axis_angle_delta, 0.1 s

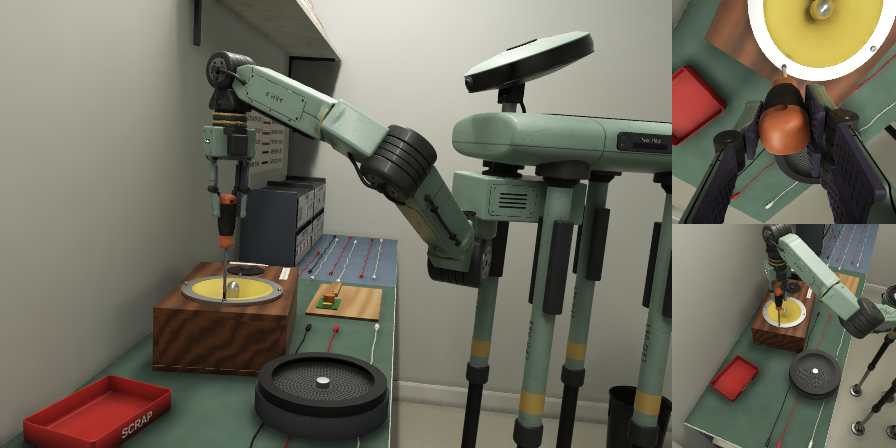R 701 45 318, 0 0 -100, -88 -47 0, 31. Base. Camera 615 1117 462, -11 -98 -15, -99 10 7

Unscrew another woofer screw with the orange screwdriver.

position: 0.0 0.1 -0.1; rotation: 0.01 -0.01 1.00 30.4; gripper: 0.0
base: 0.0 0.0 0.0
